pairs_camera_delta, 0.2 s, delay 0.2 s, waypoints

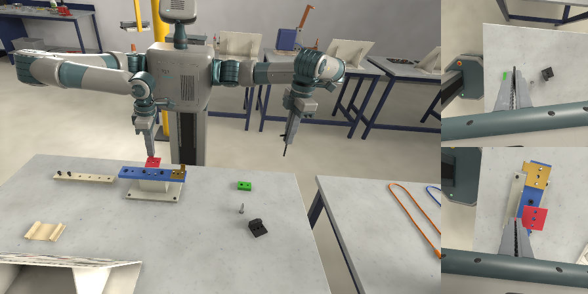R -260 18 884, -7 80 60, 4 60 -80, 2. L 233 -27 814, -6 81 59, 19 59 -79, 5. Base. Camera 724, 6 -80 -59

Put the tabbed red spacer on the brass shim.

R: position x=+89 y=+11 z=+12 rotation rx=-0.5 ry=+3.9 rz=+2.4 grip=-2 | L: position x=+0 y=+0 z=+0 rotation rx=+0.0 ry=+0.3 rz=+0.4 grip=-4 | base forward=+0 left=+0 turn_left=+0.0
